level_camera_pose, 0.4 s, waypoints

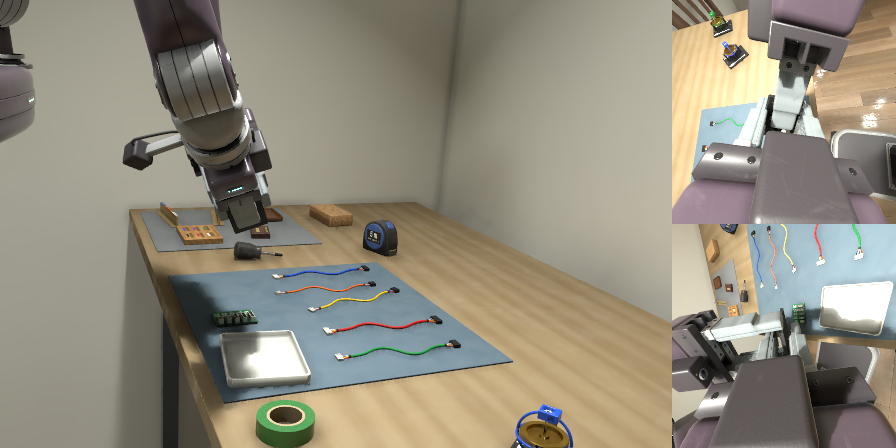R -100 189 768, 12 70 70, 36 62 -69, 20. L -103 181 772, 37 62 -69, -92 34 -19, 44. Camera 387, 2 25 97, 100 -7 0
R475547442512570570536562431020 L474545443537562431408534481044

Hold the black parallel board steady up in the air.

R475548442512570570536563431020 L474545443537562431408534481034
